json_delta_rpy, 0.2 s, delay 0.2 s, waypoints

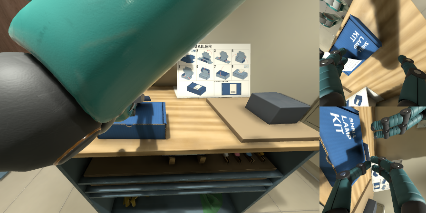R 476 72 147, 93 -3 -38, 38 -2 93, 0, tips 0 -11 144, 12 2 145, -12 4 145. L 567 183 143, -11 -8 -99, 76 64 -14, 120, tips 0 70 145, 12 -68 147, -12 -68 147. Base. Head 0 31. Camera 198 0 277, 85 0 -52, 0 -100 0

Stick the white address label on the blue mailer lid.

{"right": {"position": {"x": 0.0, "y": 0.7, "z": 0.4}, "rotation": {"roll": 0.0, "pitch": 0.1, "yaw": 0.0}, "thumb": {"thumb_x": 0.0, "thumb_y": 5.0, "thumb_z": -2.0}, "index": {"index_x": 0.0, "index_y": -2.9, "index_z": -1.2}, "middle": {"middle_x": 0.0, "middle_y": -3.5, "middle_z": -1.4}}, "left": {"position": {"x": 1.0, "y": -0.2, "z": -0.2}, "rotation": {"roll": 0.0, "pitch": -0.4, "yaw": -1.0}, "thumb": {"thumb_x": 0.0, "thumb_y": 0.0, "thumb_z": 0.6}, "index": {"index_x": 0.0, "index_y": -0.7, "index_z": -0.2}, "middle": {"middle_x": 0.0, "middle_y": -0.5, "middle_z": -0.2}}, "base": {"forward": -0.1, "left": 0.3, "turn_left": 0.0}, "head": {"pan": 1.1, "tilt": -0.6}}
